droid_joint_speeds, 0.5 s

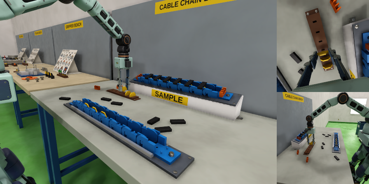R joints -11 57 -10 70 10 53 -90, 650 60 55, 1 0 -100, 100 -1 1, 45. Torso joints 426. Base. Camera 39 -666 282, 69 68 -26, 70 -71 2

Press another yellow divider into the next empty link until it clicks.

[0.07, -0.43, -0.15, 0.69, 0.13, -0.22, 0.36, 0.75, -0.001, 0.000, 0.000, 0.000]
